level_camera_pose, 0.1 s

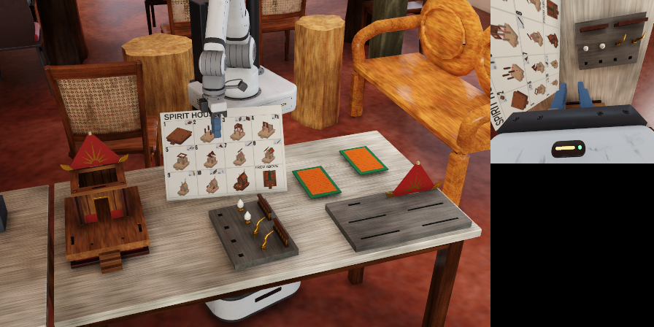R -106 813 1520, 0 100 0, 29 0 -96, 22. Base. Camera 1105, -1 52 85, 100 2 0
R474703630500600500529500404022 B500500500

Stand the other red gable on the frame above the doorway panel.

R488705631500600500529500404022
